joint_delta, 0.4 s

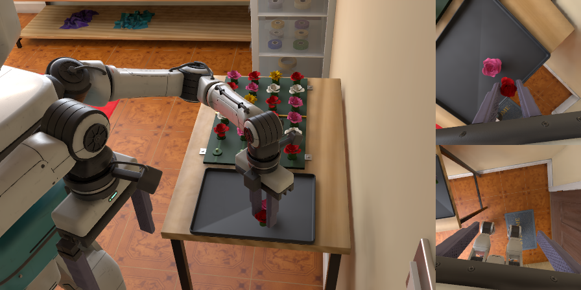R joints 118 19 -87 99 -62 97 -98, 371 -33 300, 0 0 -100, 0 -100 0, 128. L joints 52 54 -50 100 71 -101 105, 460 321 54, 0 0 -100, 93 -38 0, 35. Torso joints 308. Base. Camera 730 -325 889, -38 65 -66, 89 44 -7

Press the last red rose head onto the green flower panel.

L491611559565576474471493 B500500500
